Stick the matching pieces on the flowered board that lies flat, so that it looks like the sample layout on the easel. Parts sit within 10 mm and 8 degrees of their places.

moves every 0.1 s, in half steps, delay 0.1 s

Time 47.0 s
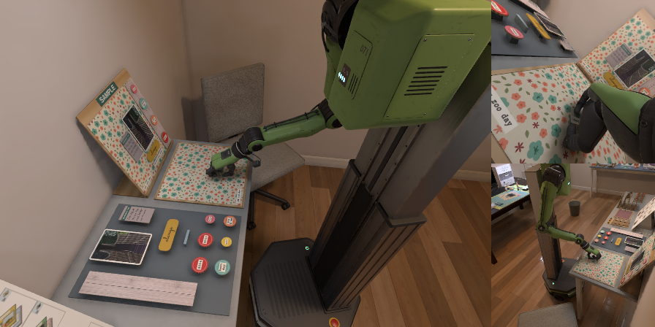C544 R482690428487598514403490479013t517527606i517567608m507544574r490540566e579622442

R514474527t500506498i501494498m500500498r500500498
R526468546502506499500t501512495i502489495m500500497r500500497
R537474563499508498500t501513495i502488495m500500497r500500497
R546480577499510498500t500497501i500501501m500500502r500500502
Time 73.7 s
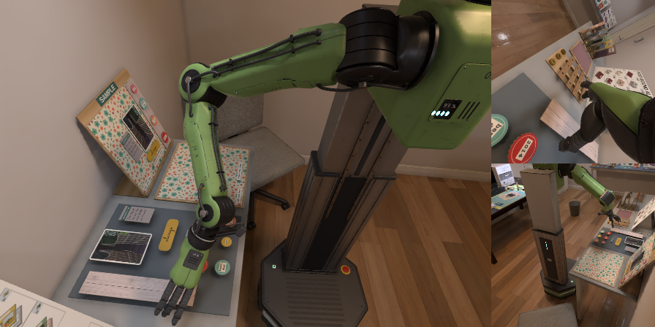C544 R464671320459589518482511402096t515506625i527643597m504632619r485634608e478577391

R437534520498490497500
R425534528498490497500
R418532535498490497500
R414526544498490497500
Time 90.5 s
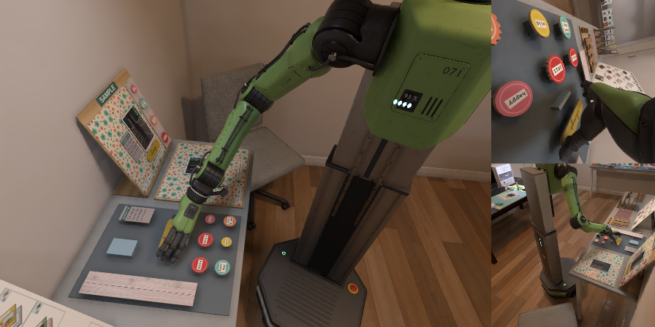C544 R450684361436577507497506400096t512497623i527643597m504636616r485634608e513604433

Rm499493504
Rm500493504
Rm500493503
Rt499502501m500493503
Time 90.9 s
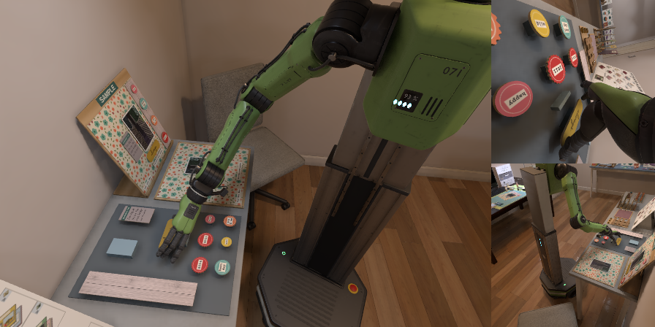C544 R450684361436577507497506400096t512497623i527643597m504626622r485634608e513604433

Rm500493503
R500500500m500493503
Rm500493502
Rm500493502
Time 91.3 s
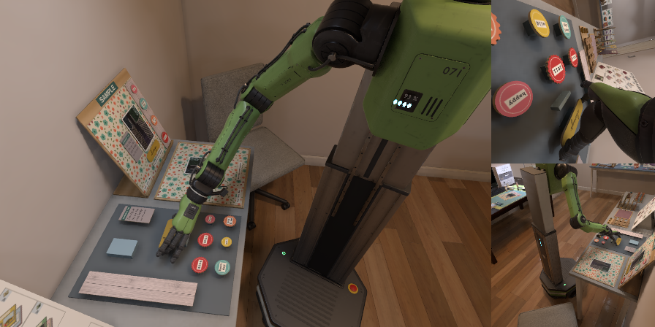C544 R450684361436577506497506400096t511496624i527643597m504618625r485634608e513604433

Rt499503500m500493502
Rm501493502
R500498500t499503501
R502484501500496500500
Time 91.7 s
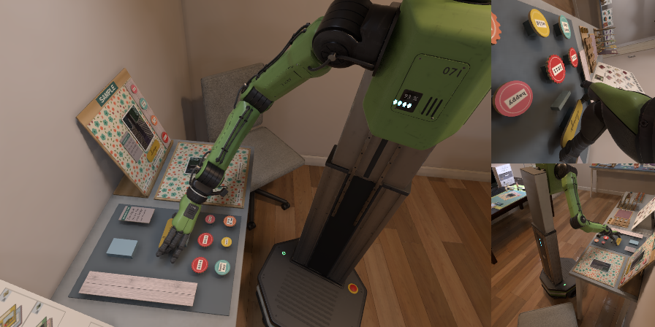C544 R450684361436577506497506400096t510495623i527643597m504616625r485634608e513604433

R506470506500492500500t500504501
R515462514500484500500
R527462521502476501500
R536468522503470499500
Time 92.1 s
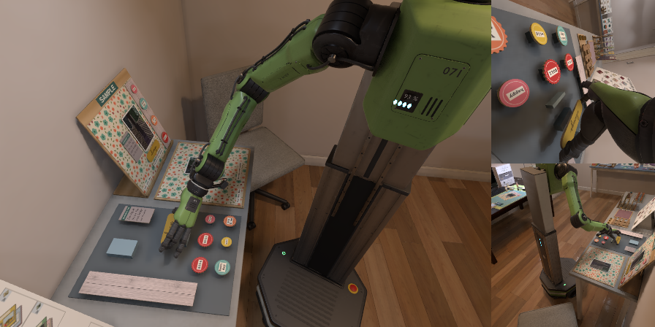C544 R453677364436577500508506401096t510494623i527643597m504615625r485634608e509595440

R540476522503468499500
R545484522503466499500
R547488523502466497500
R548490524501468494500
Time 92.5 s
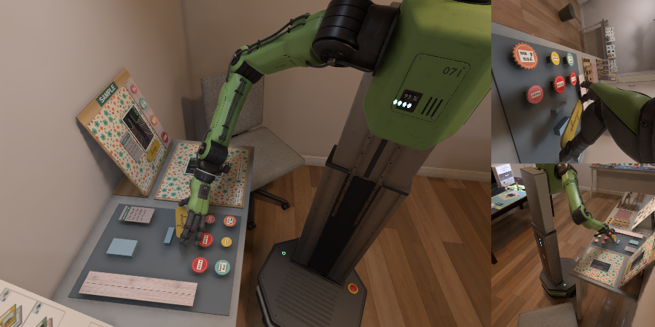C544 R461674367437577487529508405096t510494623i527643597m504615625r485634608e505586445

R548490524501468494500
R545492522500472496500
R540494519500476496500
R523496512500486496500
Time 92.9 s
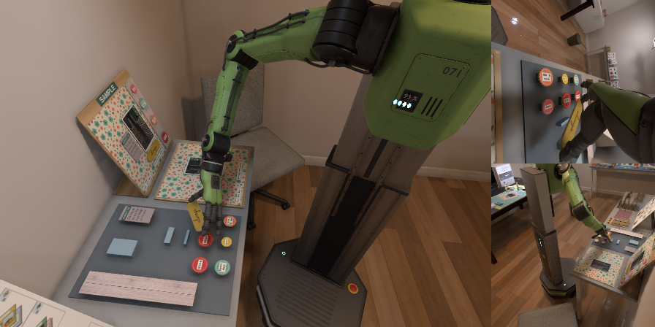C544 R472672372445579474551507414096t510494623i527643597m504615625r485634608e501575449

R509498505
hold
hold
hold
B500500492
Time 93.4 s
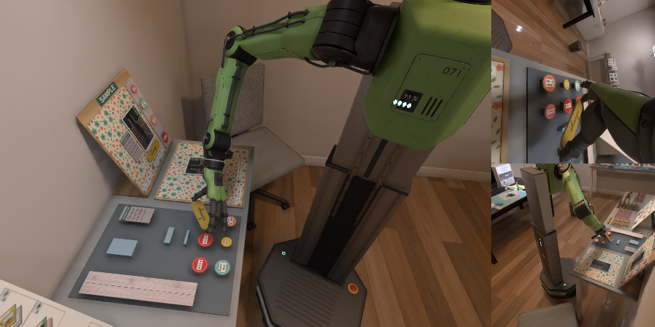C544 R473672372447580473553506415096t510494623i527643597m504615625r485634608e500574449

B500500478
B500500461
B500500447
R501500503 B500500436
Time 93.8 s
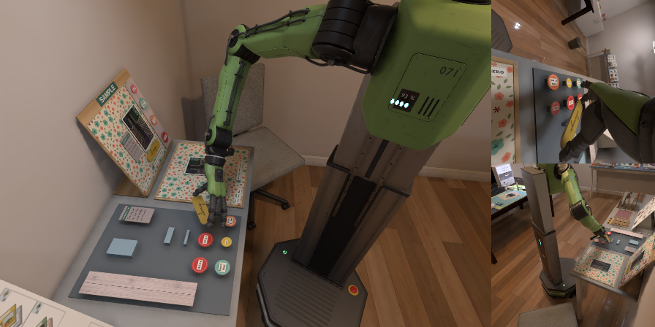C544 R473672379445580476548506412096t510494623i527643597m504615625r485634608e504574454

B500500430
B500500427
B500500429
B500500434
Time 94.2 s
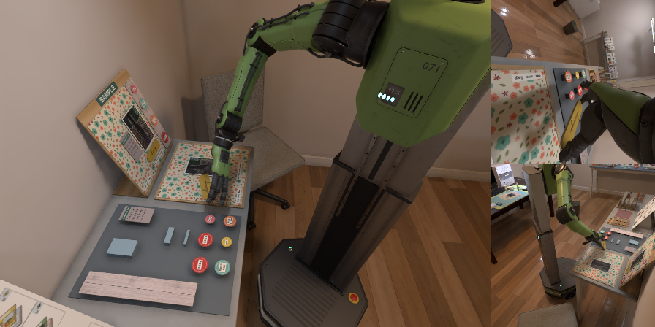C544 R476672407441580489527506404096t510494623i527643597m504615625r485634608e524574474

B500500444
B500500456
B500500471
B500500486
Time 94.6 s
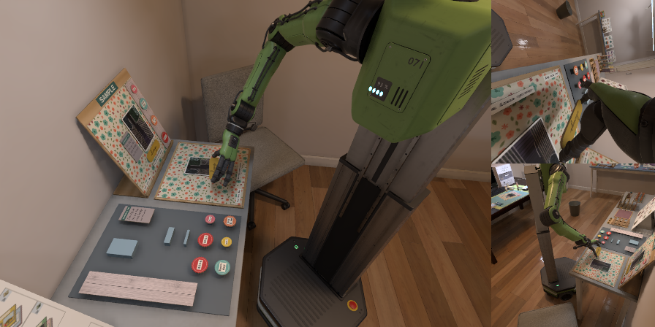C544 R481672425440580498512506401096t510494623i527643597m504615625r485634608e538574483

R498498496
hold
hold
hold
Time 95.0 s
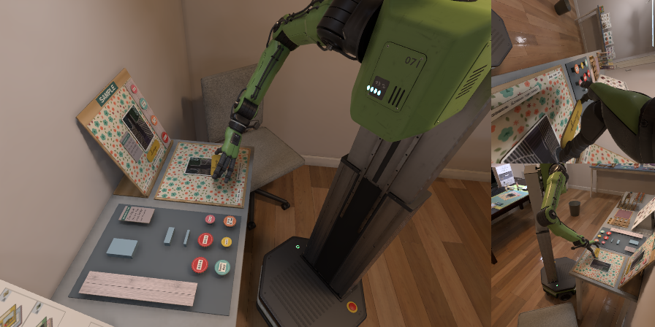C544 R481672426440580499510506401096t510494623i527643597m504615625r485634608e538574483

hold
R517508510500498498500
R532516521498498496500
R547528534
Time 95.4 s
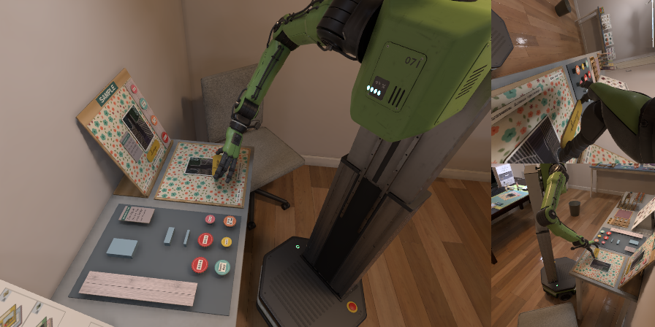C544 R484673427441581498511506401096t510494623i527643597m504615625r485634608e539574483

R551534541498502500500
R545544540500508504500
R531548533499514506500
R518544520501514506500
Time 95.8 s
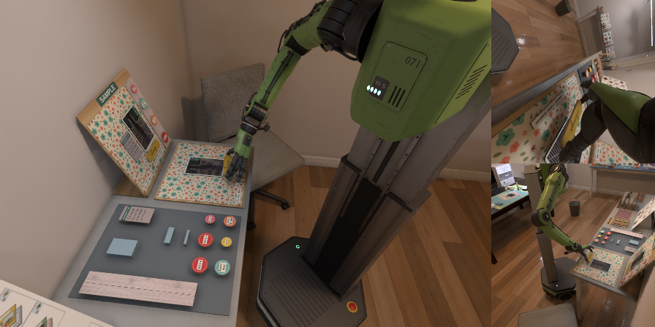C544 R493682436440580500506505400096t510494623i527643597m504615625r485634608e552580482

R509534507501512506500
R504520500
hold
hold
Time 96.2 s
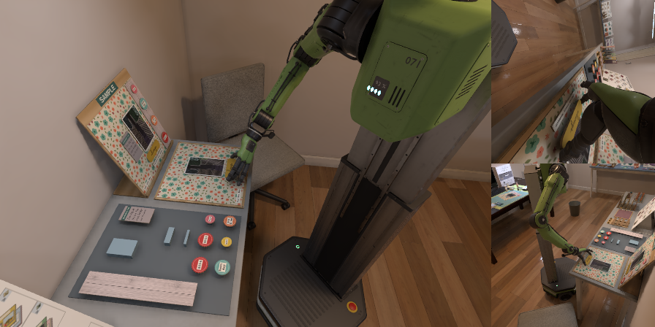C544 R495687437437578504500505400096t510494623i527643597m504615625r485634608e557586480

hold
R500500500500500500500t501500500m500507498
Rt501500500
Rt499500500m501507497
Rt499500500m500507497
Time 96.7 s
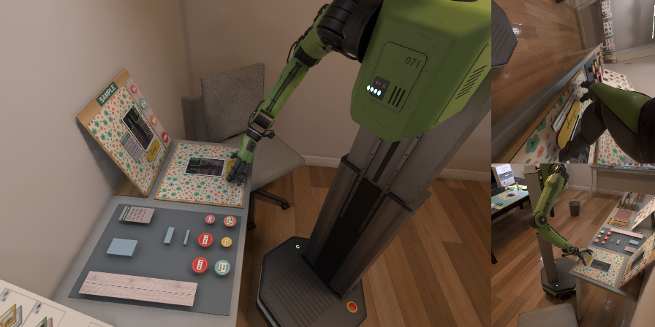C544 R495687437437578504500506400096t511494623i527643597m504622623r485634608e557586480

Rm500507497
Rm499506497
hold
hold
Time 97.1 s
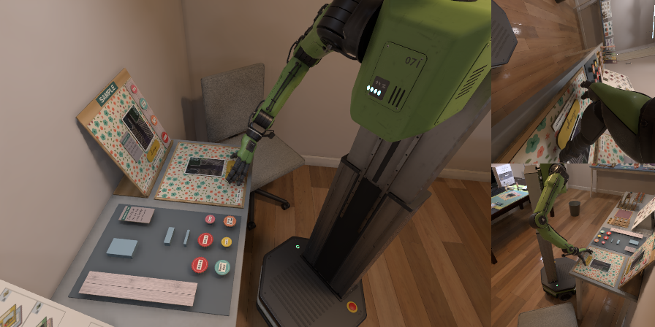C544 R494687437437578504500505400096t510494623i527643597m504629620r485634608e557586480

hold
R500492502500498498500
R502486502501496494500
R503482494498494496500
R504484480496496498500
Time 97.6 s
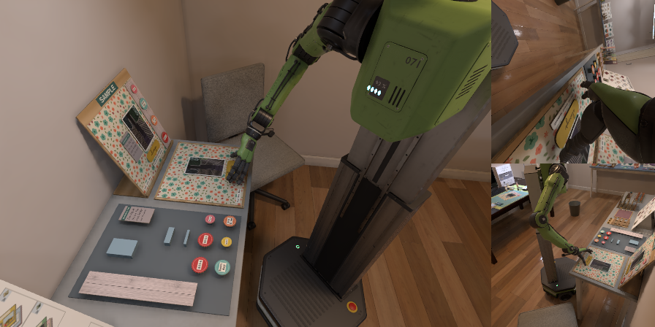C544 R495685438439579503502506400096t510494623i527643597m504630619r485634608e555583481

R501488468494500501500
R498494458491504505500
R496502451491506507500
R494508451491510509500
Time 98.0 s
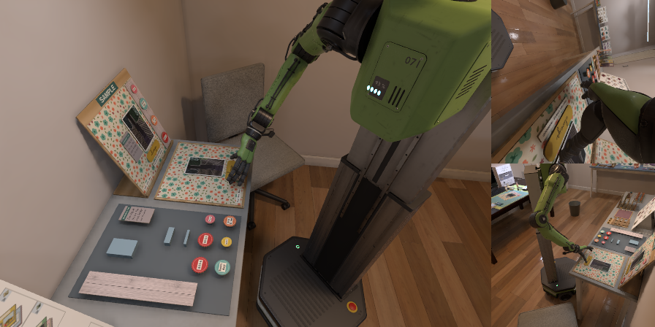C544 R495683432438579500502501400096t510494623i527643597m504630619r485634608e556584481

R492514459491510509500
R491520469493510507500
R494522481497510506500
R497520490500508504500
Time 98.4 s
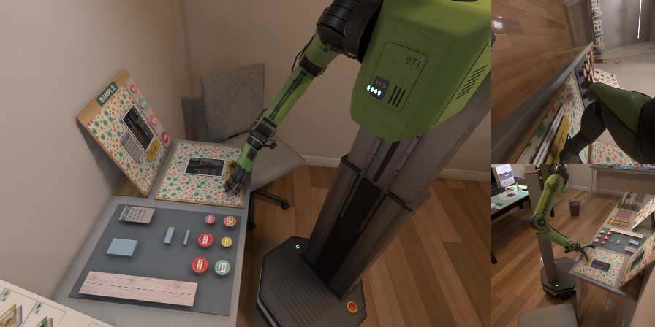C544 R493686423433574501494495400096t510494623i527643597m504630619r485634608e564595473

R498512496
hold
R498502504498500500500
hold
